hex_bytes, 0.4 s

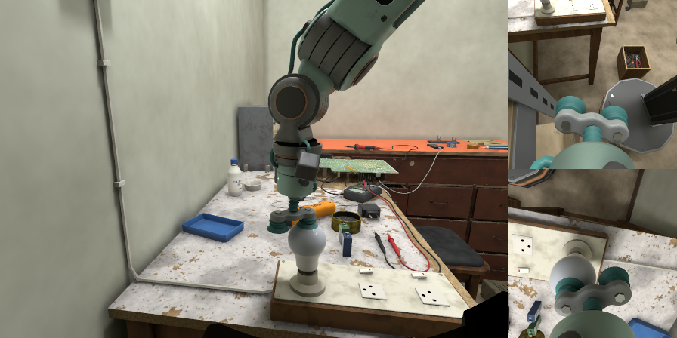R 56 194 409, -3 100 2, -97 -2 -26, 0. L 85 98 -55, 28 74 62, 85 12 -52, 40. Camera 335, 0 23 97, 100 1 0

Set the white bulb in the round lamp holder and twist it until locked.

7F57DE7FE800800801FFF801800801800800800000
